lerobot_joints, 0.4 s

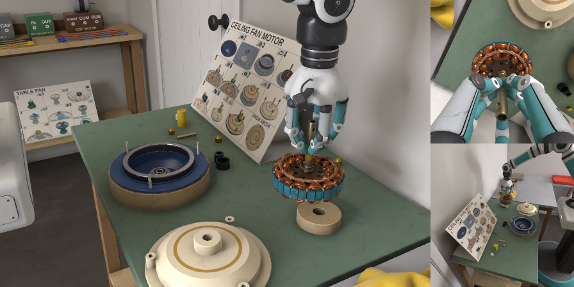R joints 11 32 91 0 56 -85, 636 -114 164, 1 0 -100, 27 96 0, 7, tips 0 -13 145, 12 -4 146, 6 9 146, -6 8 146, -11 -3 146. Torso joints 661. Base. Camera 196 -640 511, 38 80 -46, 90 -43 -1
{"j1.pos": 11.2, "j2.pos": 32.2, "j3.pos": 90.9, "j4.pos": 0.1, "j5.pos": 56.3, "j6.pos": -85.4, "grip.pos": 4, "thumb_x.pos": 0.0, "thumb_y.pos": -12.9, "thumb_z.pos": 145.5, "index_x.pos": 12.0, "index_y.pos": -3.7, "index_z.pos": 145.7, "middle_x.pos": 6.5, "middle_y.pos": 8.7, "middle_z.pos": 145.8, "ring_x.pos": -6.2, "ring_y.pos": 8.4, "ring_z.pos": 145.8, "little_x.pos": -11.2, "little_y.pos": -3.4, "little_z.pos": 146.1, "t1.pos": 660.9, "forward.pos": 0.0, "left.pos": 0.0, "turn_left.pos": 0.0}

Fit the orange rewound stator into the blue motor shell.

{"j1.pos": 3.4, "j2.pos": 18.7, "j3.pos": 106.3, "j4.pos": 0.2, "j5.pos": 54.6, "j6.pos": -77.6, "grip.pos": 23, "thumb_x.pos": 0.0, "thumb_y.pos": 17.2, "thumb_z.pos": 121.3, "index_x.pos": -26.9, "index_y.pos": 9.2, "index_z.pos": 106.8, "middle_x.pos": -17.5, "middle_y.pos": -24.3, "middle_z.pos": 105.8, "ring_x.pos": 17.8, "ring_y.pos": -24.6, "ring_z.pos": 105.8, "little_x.pos": 28.8, "little_y.pos": 9.6, "little_z.pos": 105.1, "t1.pos": 661.3, "forward.pos": -0.1, "left.pos": 0.1, "turn_left.pos": 0.0}
